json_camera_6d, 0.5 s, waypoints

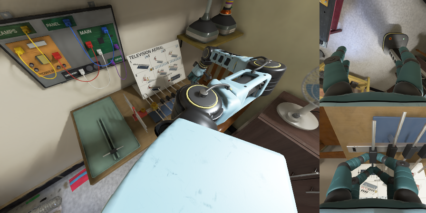R 224 -182 782, -21 44 87, -79 45 -42, 9, tips 19 -12 129, 19 13 129, -19 6 130, -19 -3 130. L -410 483 9, 0 62 79, 41 -72 56, 112, tips 19 66 131, 19 -66 131, -19 -66 131, -19 66 131. Base. Head -66 52. Camera 1416, 0 -62 -79
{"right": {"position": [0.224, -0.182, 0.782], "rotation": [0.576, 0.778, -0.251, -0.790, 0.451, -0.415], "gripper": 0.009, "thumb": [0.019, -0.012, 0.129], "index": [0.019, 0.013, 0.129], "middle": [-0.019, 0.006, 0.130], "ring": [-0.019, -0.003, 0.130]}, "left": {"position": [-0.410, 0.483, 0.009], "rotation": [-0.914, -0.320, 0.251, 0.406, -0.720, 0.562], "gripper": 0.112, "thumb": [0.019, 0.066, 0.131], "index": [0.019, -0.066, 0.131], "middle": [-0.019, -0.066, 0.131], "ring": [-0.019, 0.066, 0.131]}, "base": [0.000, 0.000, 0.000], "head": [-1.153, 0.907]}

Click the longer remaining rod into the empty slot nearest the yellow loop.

{"right": {"position": [0.225, -0.178, 0.788], "rotation": [0.582, 0.770, -0.260, -0.790, 0.460, -0.405], "gripper": 0.000, "thumb": [0.019, 0.015, 0.113], "index": [0.019, -0.026, 0.101], "middle": [-0.019, -0.033, 0.096], "ring": [-0.019, 0.035, 0.095]}, "left": {"position": [-0.410, 0.483, 0.010], "rotation": [-0.914, -0.320, 0.251, 0.406, -0.720, 0.562], "gripper": 0.112, "thumb": [0.019, 0.066, 0.131], "index": [0.019, -0.066, 0.131], "middle": [-0.019, -0.066, 0.131], "ring": [-0.019, 0.066, 0.131]}, "base": [0.000, 0.000, 0.000], "head": [-1.153, 0.907]}
